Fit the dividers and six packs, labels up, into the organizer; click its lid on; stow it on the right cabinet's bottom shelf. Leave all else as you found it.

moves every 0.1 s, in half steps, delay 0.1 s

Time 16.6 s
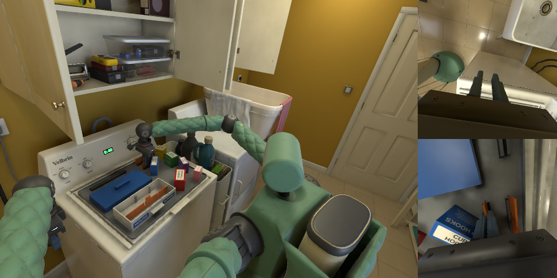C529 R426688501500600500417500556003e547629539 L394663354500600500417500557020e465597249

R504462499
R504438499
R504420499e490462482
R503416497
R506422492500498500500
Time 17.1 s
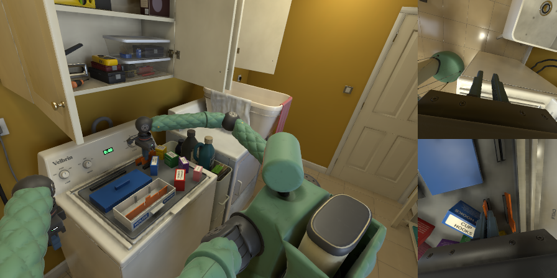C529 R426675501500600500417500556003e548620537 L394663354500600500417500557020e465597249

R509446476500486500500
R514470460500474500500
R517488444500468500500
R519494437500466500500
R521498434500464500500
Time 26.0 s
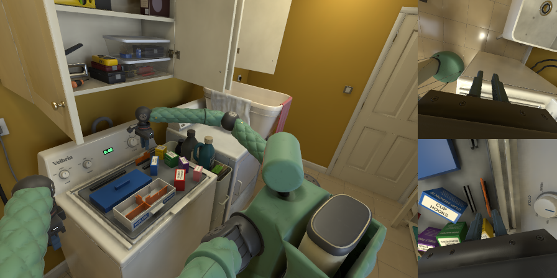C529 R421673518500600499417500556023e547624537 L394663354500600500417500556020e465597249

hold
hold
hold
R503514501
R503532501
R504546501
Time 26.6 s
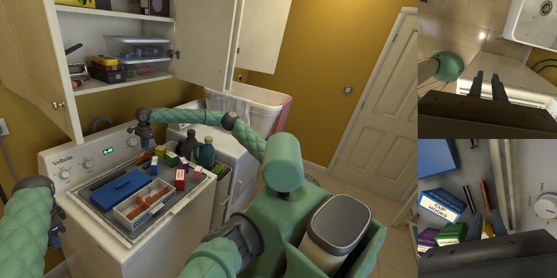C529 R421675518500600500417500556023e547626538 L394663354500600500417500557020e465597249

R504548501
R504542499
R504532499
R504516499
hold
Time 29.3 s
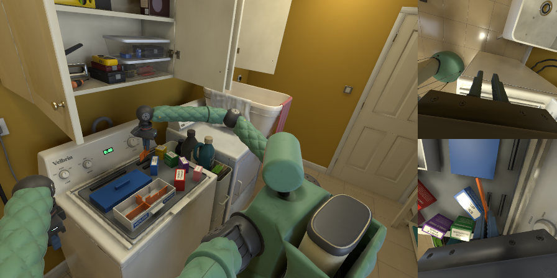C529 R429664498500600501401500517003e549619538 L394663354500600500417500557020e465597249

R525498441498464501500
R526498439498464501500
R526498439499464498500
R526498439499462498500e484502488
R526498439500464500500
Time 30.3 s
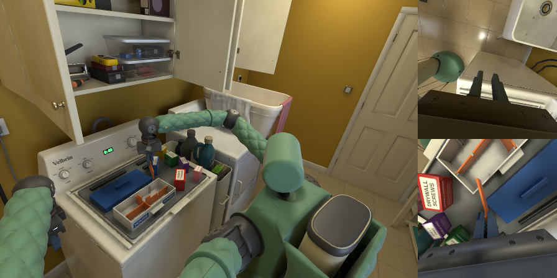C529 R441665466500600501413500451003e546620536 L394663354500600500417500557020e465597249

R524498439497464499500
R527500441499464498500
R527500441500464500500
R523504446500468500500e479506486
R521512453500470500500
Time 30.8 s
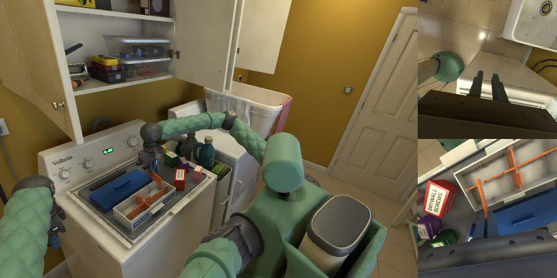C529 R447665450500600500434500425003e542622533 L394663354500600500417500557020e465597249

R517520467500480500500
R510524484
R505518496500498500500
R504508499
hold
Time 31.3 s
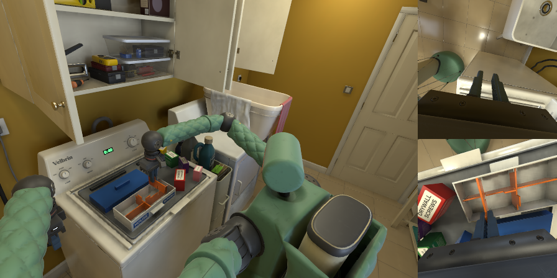C529 R450671445500600500444500417003e540624532 L394663354500600500418500557020e465597249

hold
hold
hold
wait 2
R503504501
R503512501498500501500
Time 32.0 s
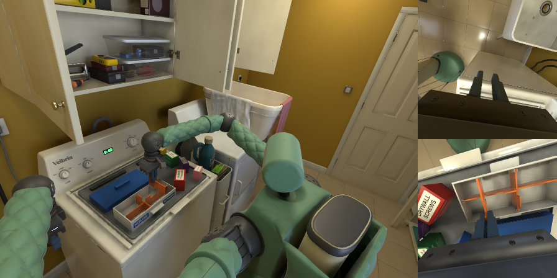C529 R450671445500600500444500417003e540624532 L394663354500600500417500557020e465597249

R503516501
R504516501
R504512499
R502510499
R502506499
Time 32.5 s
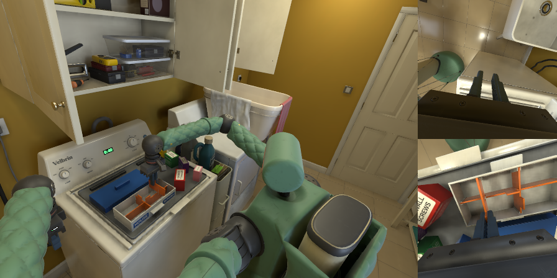C529 R450676445500600500444500417003e540627533 L394663354500600500417500557020e465597249

hold
hold
hold
R504508499
R504522499
R503530501
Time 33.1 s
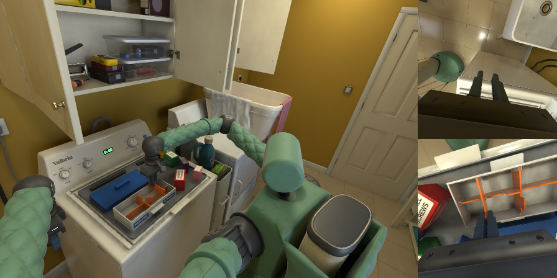C529 R450678445500600500444500417003e540629534 L394663354500600500417500557020e465597249

R503532501
R504530499
R504524499
R502512499
hold
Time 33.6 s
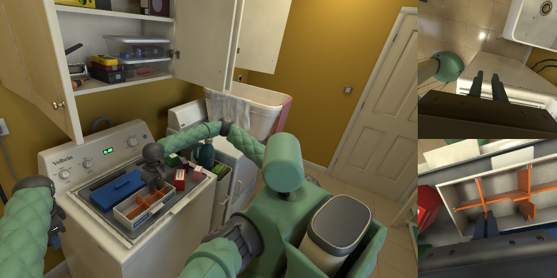C529 R450686445500600500444500417003e539633534 L394663354500600500417500557020e465597249

hold
R502500499500500500517
hold
hold
hold
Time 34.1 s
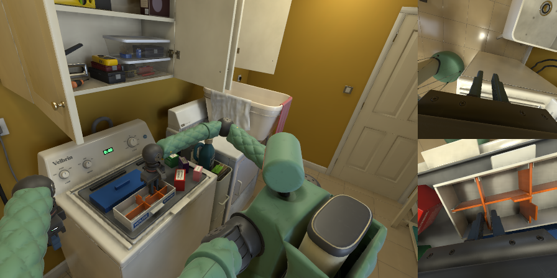C529 R449686445500600500443500418020e539633534 L394663354500600500417500557020e465597249

R504488501
R504474501 L504496499
R504454501
R504436505
R507438521500502500509
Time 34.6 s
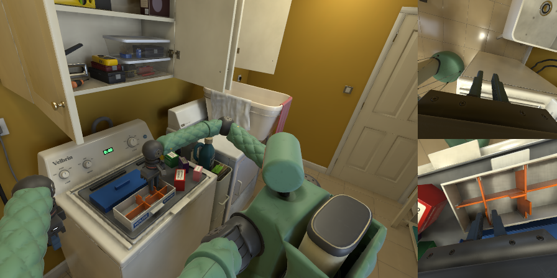C529 R450678445500600500444500417020e540629534 L394663354500600500417500557020e465597249

R508456544
R512476570500504500517e535492524
R515488592500506500500
R518494601500506500514
R518498601500506500500
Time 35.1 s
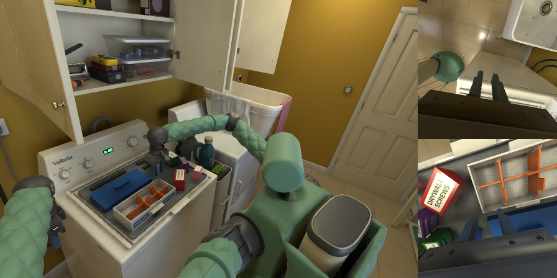C529 R452672465500600500440500420057e552627542 L394663354500600500418500557020e465597249

R516498602500506500507
R517498604502508499500
R518498601502506499500
R516498602500506500500
R516498602501506502500e547506522
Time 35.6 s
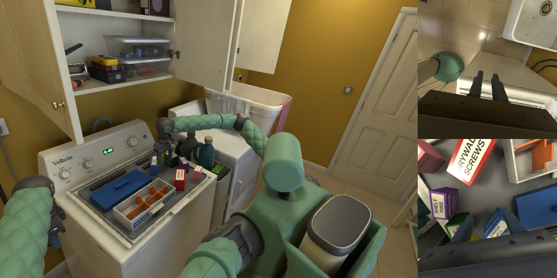C529 R456672492500600500436500424064e568630551 L394663354500600500417500556020e465597249

R518496599501506502500e540508519
R516494589500506500500e532508515
R513498578500506500500
R510502556
R508508531502502499500
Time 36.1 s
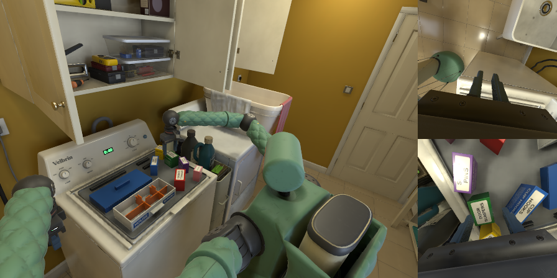C529 R459672515500600499432499427064e579632556 L394663354500600500417500556020e465597249

R504508513
hold
hold
hold
R503514503
R504530505
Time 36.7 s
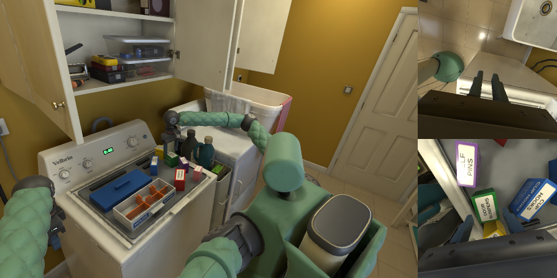C529 R460674516500600500432500427064e579633556 L394663354500600500418500557020e465597249

R503534503
R502528499
R504516499
hold
hold
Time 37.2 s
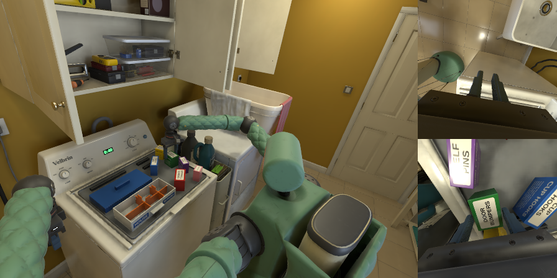C529 R460682517500600500432500427064e579636557 L394663354500600500417500557020e465597249

R502496499501500502497
R502496499500500500497
hold
R502498499500500500497
hold
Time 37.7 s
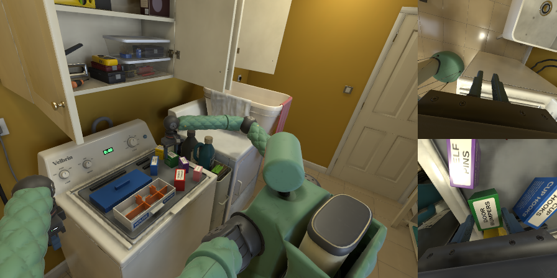C529 R459681517500600500432500427058e579636557 L394663354500600500417500557020e465597249

R504496499500500500497
R504496501
R504496501501500502497
hold
R502498499500500500497
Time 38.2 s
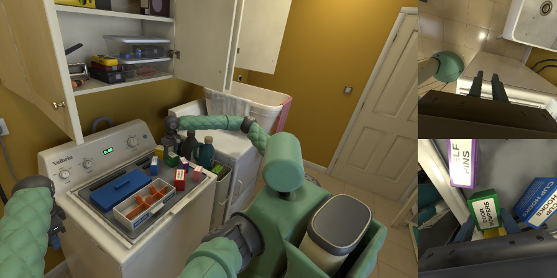C529 R460681517500600500432500427054e580636557 L394663354500600500417500557020e465597249

R502498499500500500497
R502498499500500500497
R502494499498500501497
R504480499498500501497
R504462501501500502497
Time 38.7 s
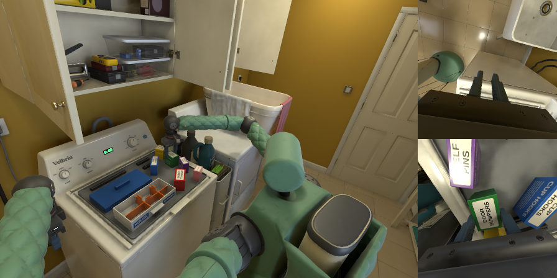C529 R459681517500600500432500427054e579636557 L394663354500600500417500557020e465597249

R504436499501500502497
R503418497500500500497
R502412493500500500497e482456485
R500422487500502500497
R496448468500516500497
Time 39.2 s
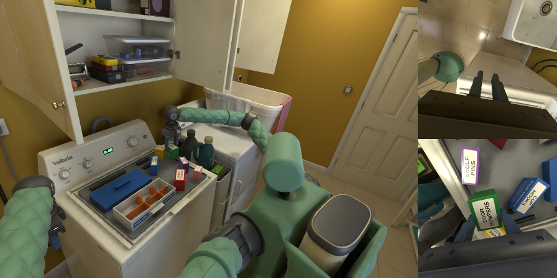C529 R459663516500600500431500427053e579626554 L394663354500600500417500556020e465597249

R492472448500530500497
R490490436500536500497
R490496430500538500497
R490498425500538500497
R489496428500536500497
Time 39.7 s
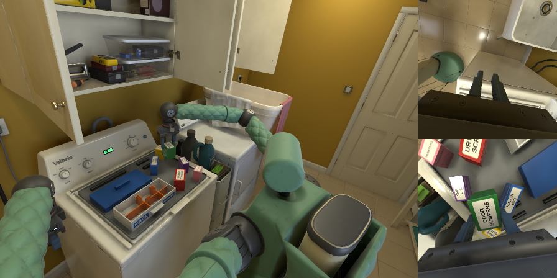C529 R456658501500600500414500450053e571621550 L394663354500600500417500557020e465597249

R489496426500538500497e456482474
R489496428498538501497e455480472
R490496425498538501497
R490498425500538500497
R489496426500538500500
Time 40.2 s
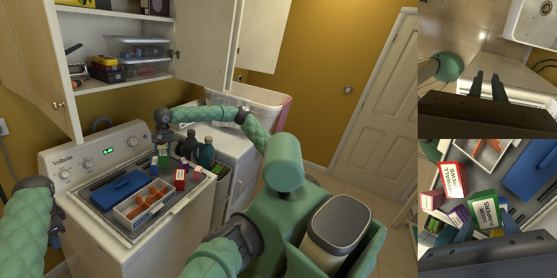C529 R453658481500600500402500483053e561615543 L394663354500600500417500557020e465597249

R489496426500538500497
R489498428501538502497
R489498426501538502497
R489496428498536501500
R489494428498536501500e455478458
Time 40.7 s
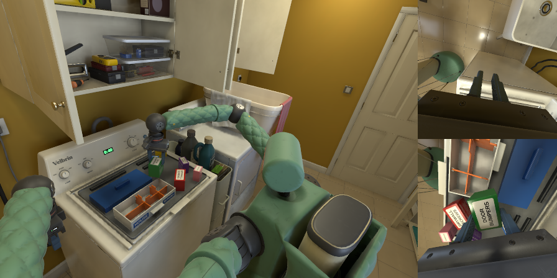C529 R449658462500600501402500518053e550609535 L394663354500600500418500557020e465597249

R490496425500538500497
R489496428500538500497
R490498430498536501497
R490502436498534501497
R495510459501522502497
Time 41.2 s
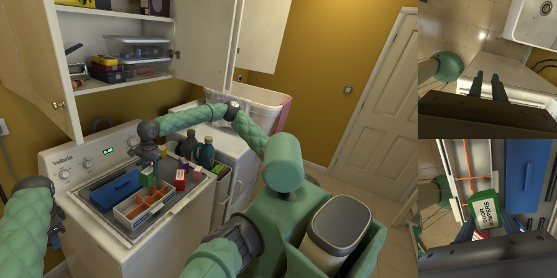C529 R445658442500600500413500550053e541603524 L394663354500600500417500557020e465597249

R500516481501510502497
R502512493500502500497
R504502499500500500497
R504496499500500500497
R504496499500500500497
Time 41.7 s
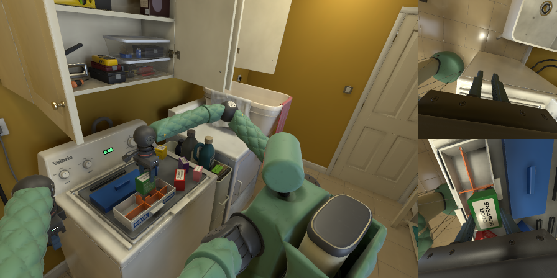C529 R444661438500600500418500557053e539603522 L394663354500600500418500557020e465597249

R502496499500500500497
R502496499501500502497
R503496501501500502497
R504496501
hold
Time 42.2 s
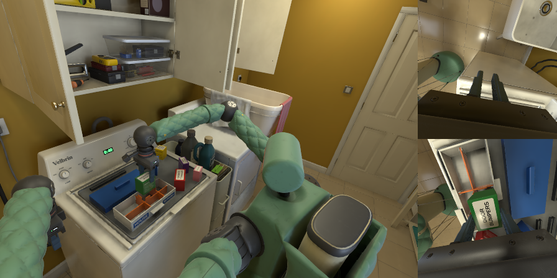C529 R444661438500600500418499557053e539603522 L394663354500600500417500556020e465597249

R504498499500500500497
R502504499500500500497
R503516501499498498497
R505524503499498498497
R505526503500500500497
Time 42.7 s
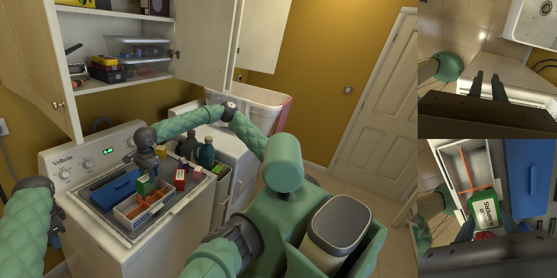C529 R444665438501600500417500556053e538605523 L394663354500600500417500557020e465597249

R504528501
R504530499
R502534499
R502540499e484520495
R504542499
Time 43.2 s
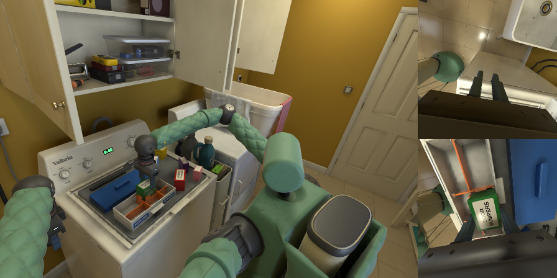C529 R444674438500600500417500556053e537609524 L394663354500600500417500557020e465597249

R504536501
R503522501500500500497
R502508499500500500497
R504500499500500500497
hold
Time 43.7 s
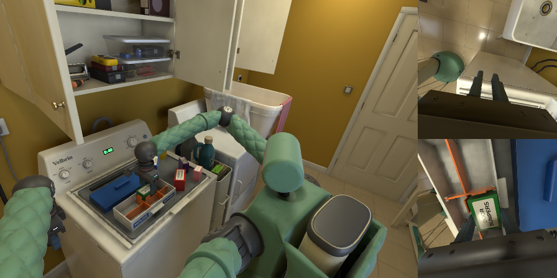C529 R444680438501600500417500556053e536612524 L394663354500600500418500557020e465597249

hold
R504496499500500500497
hold
hold
R503496501500500500512
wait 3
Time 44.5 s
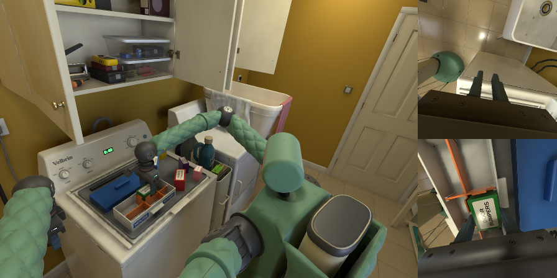C529 R444680438501600500417501556065e536612524 L394663354500600500417500557020e465597249

R504496499
R504482499
R505464503
R511456515501504502500
R521460533501508502507
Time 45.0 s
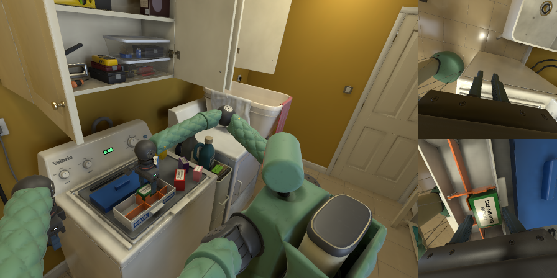C529 R444676439501600500417500556065e538609525 L394663354500600500418500557020e465597249

R536474560500514500500
R549490581500518500512
R556496595500520500500
R557498597500522500504e576502551
R559498598500524500500e579502548
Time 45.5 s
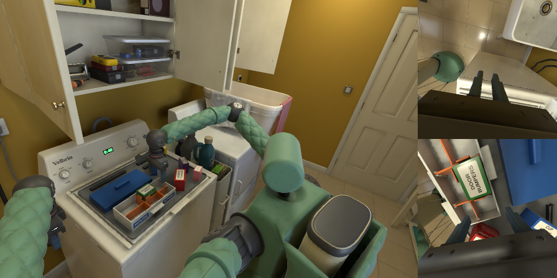C529 R455672458500600500427500568081e557608538 L394663354500600500418500557020e465597249

R558498593500522500500e577504544
R559498597500522500500
R556498595500522500500
R557498597499522498500
R556498595499522498500
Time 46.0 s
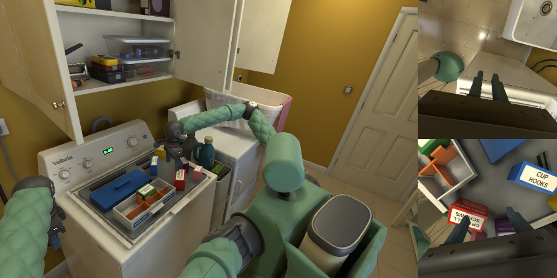C529 R470672484500600500443500582081e581609550 L394663354500600500417500556020e465597249

R549498581500518500500e566506523
R541498567500516500500
R527502544502510499500
R516510522502504499500
R507508508500502500500
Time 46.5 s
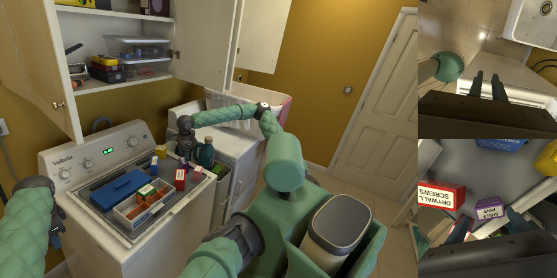C529 R480673502500600500455500589081e595611555 L394663354500600500417500556020e465597249

hold
hold
hold
R503512501
R502528499
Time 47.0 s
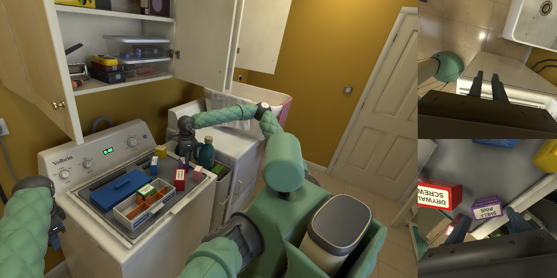C529 R480674502500600499455501589081e596612555 L394663354500600500418500557020e465597249

R502534499
R502528499
R502516499503500501500
R504504499
hold
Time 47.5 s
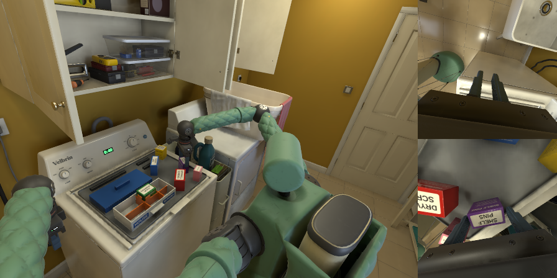C529 R480681503500600500455500589081e594615556 L394663354500600500417500557020e465597249

R504496499500500500497
R503498501498500501497
R503498501498500501497
R504498499500500500500
R504496499500500500497
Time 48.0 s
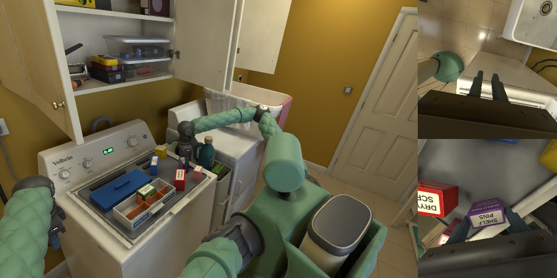C529 R480681503500600500455500589076e595615556 L394663354500600500417500557020e465597249

hold
R502498499500500500497
hold
R502498499500500500497
hold
